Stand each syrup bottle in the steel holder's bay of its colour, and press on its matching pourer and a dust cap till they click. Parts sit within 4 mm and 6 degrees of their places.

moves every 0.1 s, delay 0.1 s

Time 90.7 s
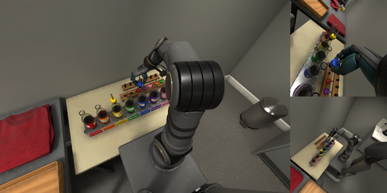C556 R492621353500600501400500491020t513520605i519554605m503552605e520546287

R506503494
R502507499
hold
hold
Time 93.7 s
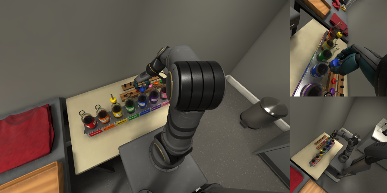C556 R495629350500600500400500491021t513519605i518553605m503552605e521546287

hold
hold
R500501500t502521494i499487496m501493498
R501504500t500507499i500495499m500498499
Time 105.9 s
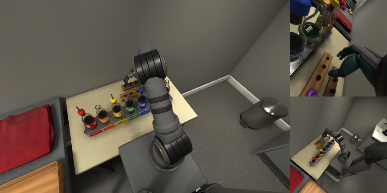C556 R484651380500600500404500474050t513508605i517571605m503570605e504567323

R537515522
R525515515
R514516508
R505512503
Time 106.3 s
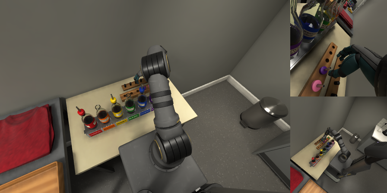C556 R496656387500600500404500474050t513508605i517571605m503570605e508573329

hold
hold
hold
hold
hold
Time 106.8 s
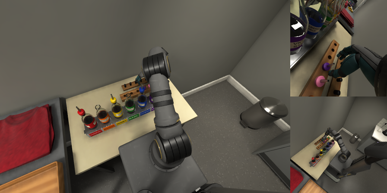C556 R497659387500600500403500474050t513508605i517571605m503570605e508575330

R499512499t500507500i500494500m501495500
R499525499
R499535499m500495500e497518510
R500534499t500504500i500495500m500495500e497519510
R500525499t500504500i500495500m500495500
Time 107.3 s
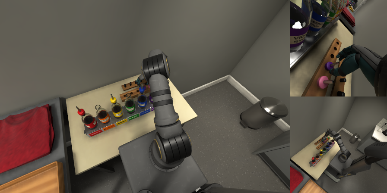C556 R496668387500600500404500474038t513514605i517565605m503565605e508580333

R500514499t500504500m500495500
R500505500t500504500i500496500m500495500
Rt500504500i501496500m500495500
Rt500504500i501496500m500495500
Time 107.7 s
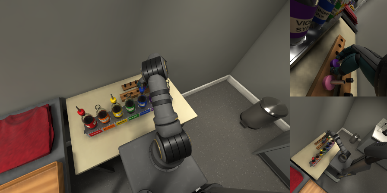C556 R496673387500600500404500474029t513518605i517560605m504560605e508582334

Rt500499500i500496500m500495500
Rt500499500i500496500m500495500
Rt500505499i500499500m500499500
Rt501517496i500495499m500498499
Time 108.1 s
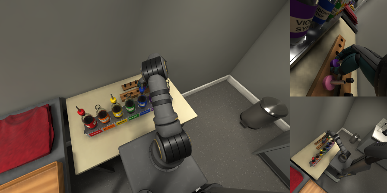C556 R496673387500600500403500474025t513518605i518556605m504555606e508582334

Rt502526492i499489496m500495497
Rt502526491i499486495m500492496
R500499500t502526491i499484495m500490496
R500494500
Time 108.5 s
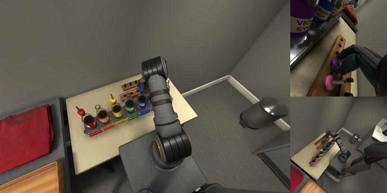C556 R497673387500600500403500474021t513522604i518556605m503555605e508582334

R500487500t502519495i499489497m501493498
R500477500t502518495
R500469499
R501459498
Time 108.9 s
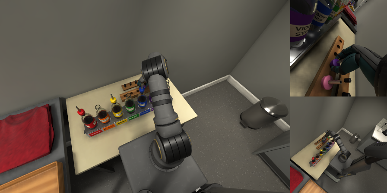C556 R497668387500600500404500474021t513522605i517556605m503555605e508578332

R503452494
R507447489
R510445482e502468474
R514447476t502521493i500487496
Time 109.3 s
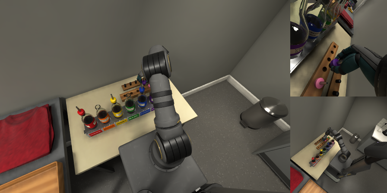C556 R497653385500600501404500474021t513522605i517556605m503555605e509570327

R516449471t502524492i500486495m500492497
R519453466t502526490i499484494m501491496
R521457462
R521462462
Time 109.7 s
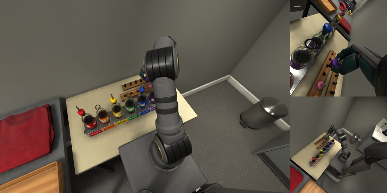C556 R504633374500600501403500474021t513522604i518556605m503555605e512555311

R519465464t502525491
R517471470
R514479475
R509492485
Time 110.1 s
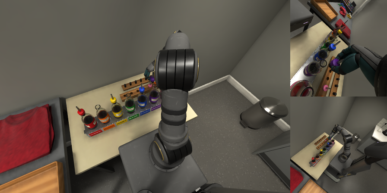C556 R510621361500600501403500474021t513522604i517556605m504555605e518549298

R504503492
R501507499
R500505500
hold
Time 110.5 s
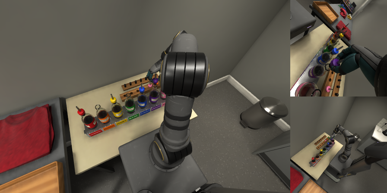C556 R512621358500600500403500474021t513522604i517556605m504555605e518548297

hold
hold
R500503502
R501506502
R501509502
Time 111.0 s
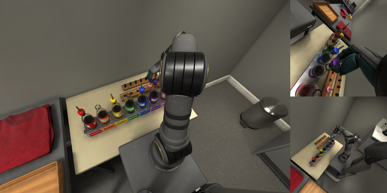C556 R512622358500600500404500474021t513522604i517556605m504555605e518548297

R501510502
R500511501
R500512501
R500513500
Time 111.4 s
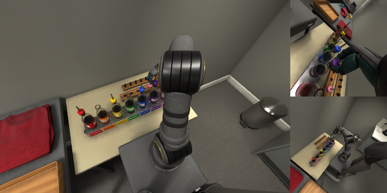C556 R512626359500600500404500474021t513522604i517556605m504555605e518549299

R500514500
R500514500
R500513501
R500513501
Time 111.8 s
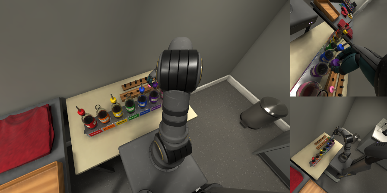C556 R512630359500600501404500474021t513522604i517556605m504555605e517550301

R500514501
R500514501
R500514501
hold
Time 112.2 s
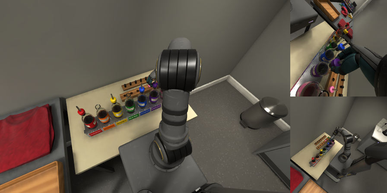C556 R512631359500600501403500474021t512521604i517555604m504554604e517550302

R500510501
R501505501
R501499501
R501495501
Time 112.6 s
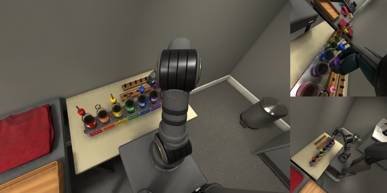C556 R512631359500600501404500474021t512521604i517555604m504554604e517550301

R500493501
R500493501
hold
hold
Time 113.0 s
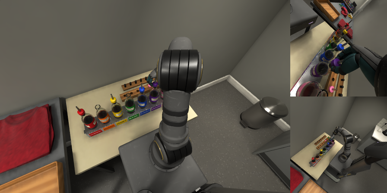C556 R512629359500600500403500474021t512521604i517555605m504554605e517549300

hold
hold
R500501500t501514497i500492498m500495499
R500504500t500499500i500499500m500499500
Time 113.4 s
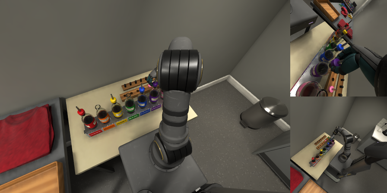C556 R512629359500600500404500474022t512521605i517556605m504555605e517550300

R500504500i500501500m500501500
Rt500499500i500502500m500502500
Rt500499500i500502500m500503500
R500498501t500498500i500502500m500503500
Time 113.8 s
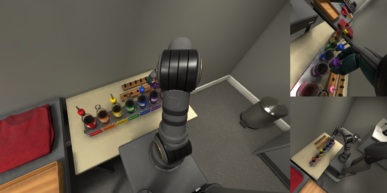C556 R512630359500600500404500474026t512518605i517558605m504557605e517550301

R500489501t500492499i500509500m500508500
R500482502t500489499i500513500m500513500
R499490512500501500500i500510500
R497506524t500496500e489511523
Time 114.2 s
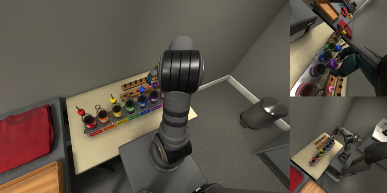C556 R512626359500600500403500474044t512510604i517568605m503567605e518549300

R495525536500502500500
R494536541500503500500
R494542542500504500500
R494543543500504500500
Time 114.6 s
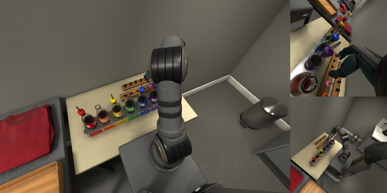C556 R510637373500600500403500477050t512508604i517570605m503571605e513558315

R494542542501504500500
R495540540501503500500
R496535535501503500500
R496530529
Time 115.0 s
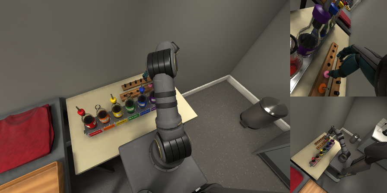C556 R508651387500600499402500481050t512508604i517570605m503571605e512571328

R498525519
R499520510501501500500
R500513504
hold
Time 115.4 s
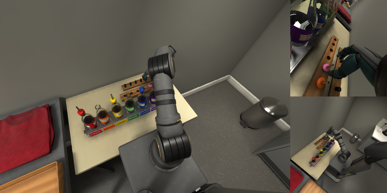C556 R507658392500600500402500482050t512508604i517570605m503571605e513577332

hold
hold
R500512500t501504500i500497500m500497500
R501525500t501506500i500495500m500495500
R501535500i500495500m500495500e499519510
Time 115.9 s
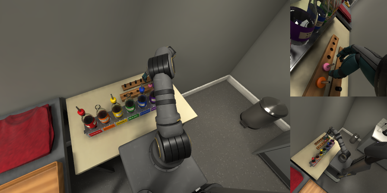C556 R507660392500600500402500482049t512509604i517570605m503570605e513578333

R501534500t500505500i500495500m500495500e498519509
R500525500t500504500i500495500m500495500
R500515500t500504500i500495500m500495500
Rt500503500i500495500m500495500
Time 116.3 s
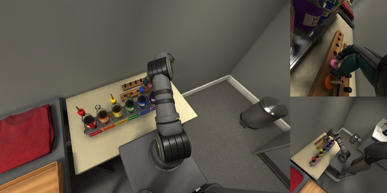C556 R508672392500600500402500482035t513516604i517563605m504563605e513585336

Rt500504500i500496500m500495500
R500500500i500496500m500495500
Rt500504500i500496500m500495500
Rt500504500i500495500m500495500
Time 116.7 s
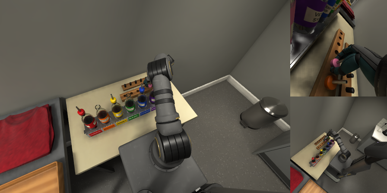C556 R508673392500600500402500482026t513519604i517558605m504557605e513585337

Rt500499500i500501500m500495500
Rt500505499i500497499m500499499
Rt501516496i500491497m500497498
Rt502524493i500486496m500494497
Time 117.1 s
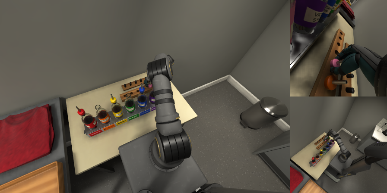C556 R508673392500600500402500482024t513519604i517556605m503554605e513585337

R500498500
R500493500t502522493i499485495m500492497
R500487500
R500477500
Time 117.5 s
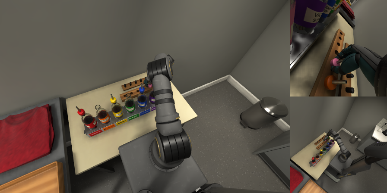C556 R508673392500600500402500482021t513522604i518556605m503554605e513585336

R501469499
R502459497
R505452494
R509446489
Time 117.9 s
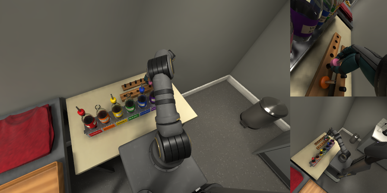C556 R508663392501600500402501482021t513522604i518556605m503554605e513579333

R514444484e501469478
R519446478t502524491i499483494m501492497
R522450474t502525491
R526454469
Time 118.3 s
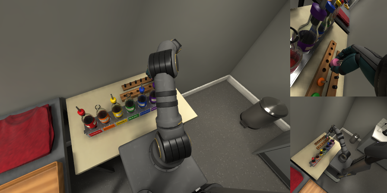C556 R512643387500600501402501482021t513522604i517556605m503554605e513568326

R529458466
R529462466
R527466469
R523471473
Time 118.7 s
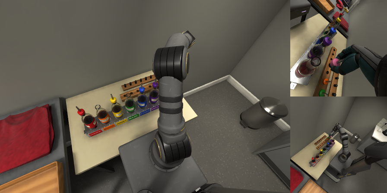C556 R523626374500600501402500483021t513522604i517556605m503554605e518555312

R519479478
R512492486
R506504493
R502507499
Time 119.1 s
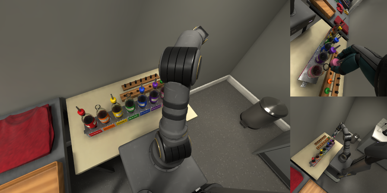C556 R529620367500600501402500482021t513522604i517556605m503554605e520552307

hold
hold
R500500500
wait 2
R500503501
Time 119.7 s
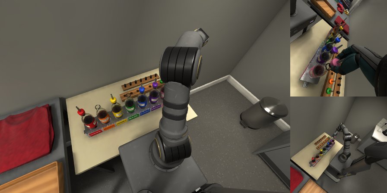C556 R529621366500600500402500482021t513522604i517556605m503554605e520553308

R500506502t501524491
R500509502
R500509502
R500511501
